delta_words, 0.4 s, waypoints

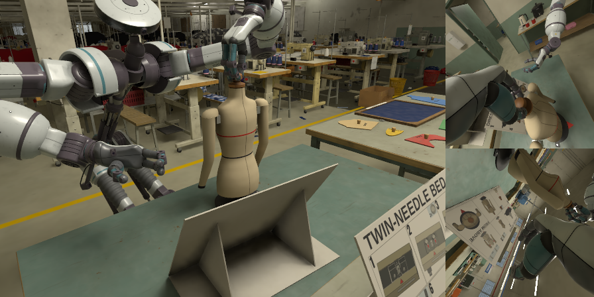R -211 329 667, 53 -3 -85, 85 0 53, 71, tips 22 12 153, 30 103 154, 6 103 154. L 38 137 943, 1 100 -1, 53 0 84, 24, tips 22 -35 153, 30 -81 155, 6 -79 153. Base. Camera 593, -1 38 93, 100 3 0

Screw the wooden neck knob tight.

R down 1 close 1t500500500i500500500m500500500 L down 1 near 1 cw 48 close 16t502484495i499514496m501502499 B500500500
